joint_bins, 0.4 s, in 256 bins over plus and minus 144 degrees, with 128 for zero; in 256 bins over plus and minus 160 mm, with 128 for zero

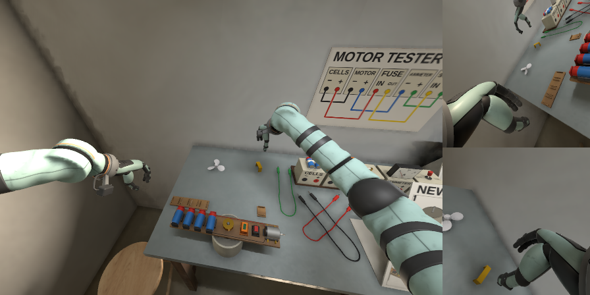R joints 72 28 -38 62 68 -83 47, 685 -119 977, 0 0 -100, 98 22 0, 56, tips 13 5 104, 18 73 106, 3 74 105. L joints 61 98 -61 129 86 -50 47, 436 288 990, 0 0 -100, -91 42 0, 22, tips 13 -22 104, 17 -56 106, 4 -56 105. Torso joints 259. Base. Camera 141 9 1396, 77 7 -64, 8 -100 -1

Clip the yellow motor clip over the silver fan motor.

127 128 128 127 127 129 127 176 128 128 128 128 128 128 128 128 128 128 128 128 128 128 128 128 69 128 128 128 128 128 128 128 128 128 128 128 128 128
